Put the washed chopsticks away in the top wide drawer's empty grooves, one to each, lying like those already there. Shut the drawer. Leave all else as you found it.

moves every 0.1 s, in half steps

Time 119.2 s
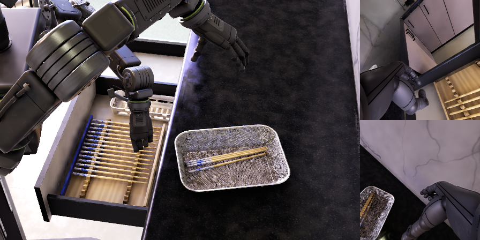C546 R522676466499600500599501488080t513490603i518589604m503590605r489590602l476588586e459627403 L475787507501600509492491599005t514473590i515448592m505464562r492466555l482467548e426731582

L615414463503484490500l501500501e583508462
L624430461503486490500l501500501
L630446460504486488500
L634464458506486489500l500500501
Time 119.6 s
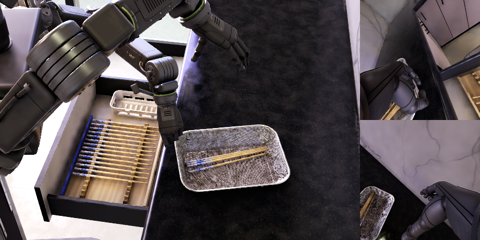C546 R522676466499600500599501488080t513490603i518589604m503590605r489590602l476588586e459627403 L496776501506599511483490598005t514473590i515448592m505464562r492466555l482467549e441733575

L637478457506486489500
L640488457506486489500
L640498457504486488500
L626518462504488488500
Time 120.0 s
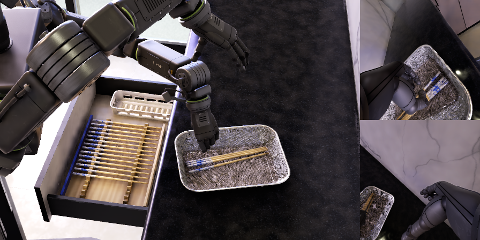C546 R522676466499600500599501488080t513490603i518589604m503590605r489590602l476588586e459627403 L521774494510598515474488596005t514473590i515448592m505464562r492466555l482467550e456734561

L604542468503490490500
L571562478503492492500
L540568487
L516550495
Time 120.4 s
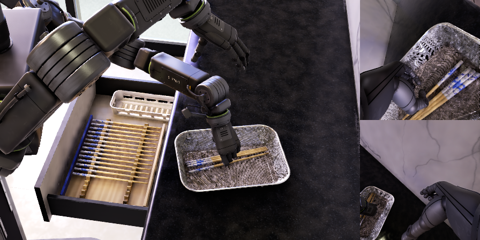C546 R522676466499600500599501488080t513490603i518589604m503590605r489590602l476588586e459626403 L533783490512598517470487595005t514473590i515448592m505464562r492466555l482467550e463735549

L503528500
hold
hold
hold
hold
